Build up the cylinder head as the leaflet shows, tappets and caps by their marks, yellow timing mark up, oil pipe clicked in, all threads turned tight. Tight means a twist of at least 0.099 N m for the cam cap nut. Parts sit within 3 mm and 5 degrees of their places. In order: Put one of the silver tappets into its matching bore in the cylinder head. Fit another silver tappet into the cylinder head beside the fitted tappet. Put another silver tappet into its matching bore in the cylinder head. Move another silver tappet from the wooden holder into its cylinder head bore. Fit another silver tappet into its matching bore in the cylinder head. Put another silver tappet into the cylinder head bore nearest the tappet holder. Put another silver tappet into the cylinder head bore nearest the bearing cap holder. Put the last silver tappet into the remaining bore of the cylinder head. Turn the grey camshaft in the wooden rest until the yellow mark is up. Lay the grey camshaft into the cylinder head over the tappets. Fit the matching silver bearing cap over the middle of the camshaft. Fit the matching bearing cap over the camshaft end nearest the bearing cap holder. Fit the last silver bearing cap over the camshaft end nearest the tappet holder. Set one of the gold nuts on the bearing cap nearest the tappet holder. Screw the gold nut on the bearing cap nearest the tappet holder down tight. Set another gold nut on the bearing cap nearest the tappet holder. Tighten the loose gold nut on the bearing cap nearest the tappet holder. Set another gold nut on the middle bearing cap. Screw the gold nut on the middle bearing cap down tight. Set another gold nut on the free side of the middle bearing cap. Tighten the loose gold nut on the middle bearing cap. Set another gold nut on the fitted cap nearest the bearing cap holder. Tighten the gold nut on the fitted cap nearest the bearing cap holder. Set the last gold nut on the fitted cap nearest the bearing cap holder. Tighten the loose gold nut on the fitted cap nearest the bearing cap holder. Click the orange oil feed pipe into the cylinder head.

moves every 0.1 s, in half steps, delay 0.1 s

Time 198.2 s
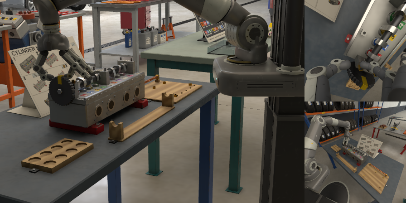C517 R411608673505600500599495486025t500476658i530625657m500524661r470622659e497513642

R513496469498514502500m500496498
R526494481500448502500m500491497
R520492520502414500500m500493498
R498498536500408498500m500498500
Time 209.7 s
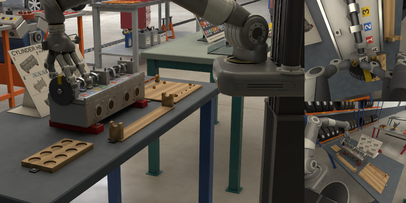C517 R415608670504600496572495431024t500475658i530619662m500522660r470614666e499514631

R500492502500408500500i500505496
R502500502500394500500i500505496r500505496
R502508500500402500500i500503497
R500506498500442500500
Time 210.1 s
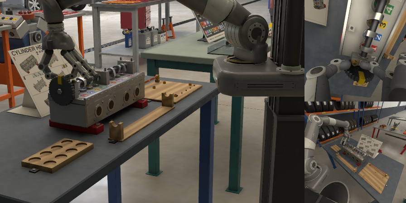C517 R415608670505600499600495493023t500476658i530624658m500522660r470624657e500510637

R500500500500482500500i500502498
R500500500
hold
Rt500505500i500502498m500495500
hold
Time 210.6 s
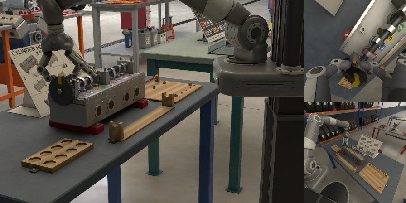C517 R415608670505600500599495510023t500476658i530623659m500522660r470624657e500510637

Rm500495500
Rt500503500m500495500
Rt500498500m500495500
Rm500495500
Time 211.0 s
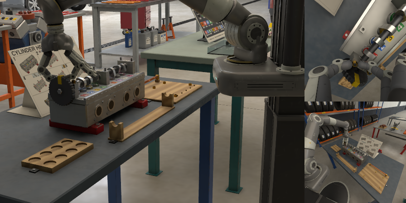C517 R415608670505600500599495510013t500480658i530622660m500517660r470624657e500510637

Rt500503498i500502498m500494497
Rt500511494i500499500m500484490r500497503
Rt500517490i500496503m500475482r500493506
Rt500517490i500493505m500474481r500491508
R500498500500506500500t500517491i500494504m500473482r500492507
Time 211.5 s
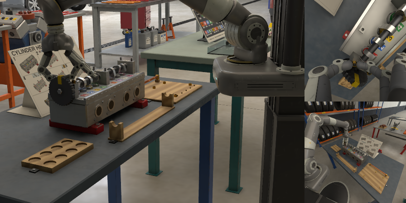C517 R415608670505600500599495509008t500481657i530617664m500513659r470622660e500510637

R500498498500532500500i500496503r500492506
R500500498500556500500t500517490r500493505
R500500500500566500500i500501499r500494504
R500502500500568500500r500494504
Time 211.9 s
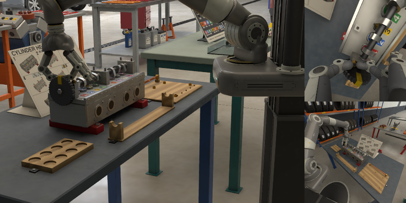C517 R415608670505600498598495480007t500482657i530608670m500512659r470611668e500511635

R498502500500566498500
R498502500500562498500r500496502
R498502500500544500500
R498502500500524500500e498512486
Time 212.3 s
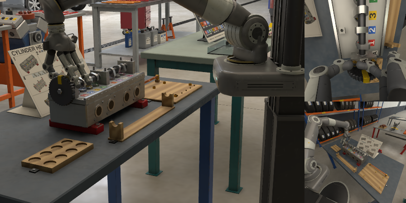C517 R415608670504600497579495440006t500483657i530603673m500513659r470606672e499514632

Ri500505497r500496502
Rr500495503
hold
hold
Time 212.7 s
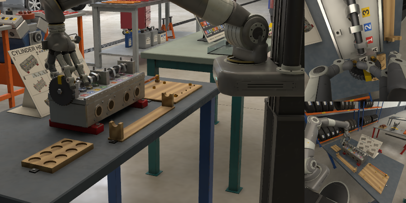C517 R415608670504600496573495432007t500483657i530606671m500513660r470601674e499515630

R500502500t500512493m500480488
Rt500504498i500499501m500493497r500501499e499510490
R500500500500502500500t500499500m500501500
R500496500t500497500m500502500e499510490
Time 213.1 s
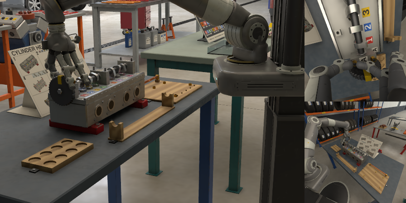C517 R415608670504600496573495432007t500483657i530607671m500513660r470599675e499516629

R502474502500498500500t500496500m500504500
R509454507500492500500t500495500i500501499m500505500r500502499
R536456534500470500500t500495500i500510493m500507500r500513492
R567474564500446500500t500497500i500514490r500516490
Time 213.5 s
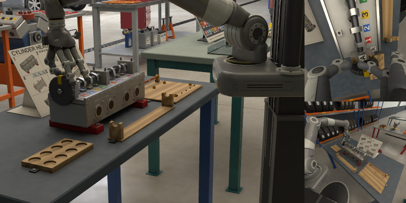C517 R416602670504600496574495433014t500479657i530606672m500516660r470601674e500514629

R584490580500432500500i500514489r500516489
R591502585500426498500i500510492r500513490
R593508587500424498500i500505496r500509493e543436551
R593508585500426498500i500505496r500506495e546436557
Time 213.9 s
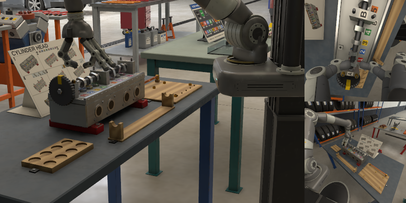C517 R433599687505600498597495476022t500476657i530618663m500521660r470618662e508500636

R593506585502426500500i500504496
R591506585502424500500i500503497r500501499
R591514583500426498500i500503497
R591524585500428498500i500505496
